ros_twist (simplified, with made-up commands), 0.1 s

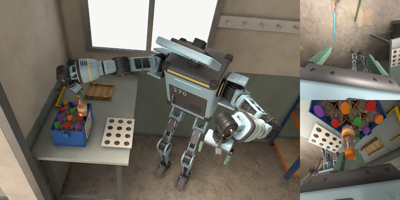R 514 -520 299, -37 4 -93, -11 -99 0, 30. L 529 307 377, 0 0 -100, 0 -100 0, 110. Base. Camera 1255 354 1255, -66 -35 -66, -53 85 7

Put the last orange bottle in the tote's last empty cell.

right_twist: {linear: {x: 0.000, y: -0.006, z: -0.100}, angular: {x: 0.00, y: 0.00, z: 0.00}}
right_gripper: {position: 0.022}
left_twist: {linear: {x: 0.000, y: 0.000, z: 0.000}, angular: {x: 0.00, y: 0.00, z: 0.00}}
left_gripper: {position: 0.110}
cmd_vel: {linear: {x: 0.000, y: 0.000}, angular: {z: 0.00}}
